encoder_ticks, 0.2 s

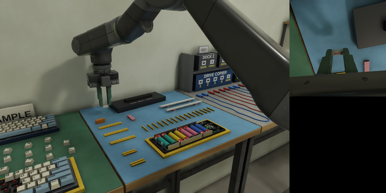R joints -22 60 44 0 75 25, 722 193 56, 0 0 -100, -7 -100 0, 21. Torso joints 429. Base. Camera 17 410 337, 82 -46 -34, -50 -87 -2
1802,2730,2552,2049,2907,2336,21,429,0,0,2048

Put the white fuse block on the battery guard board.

1825,2646,2722,2048,2822,2507,15,429,0,0,2048
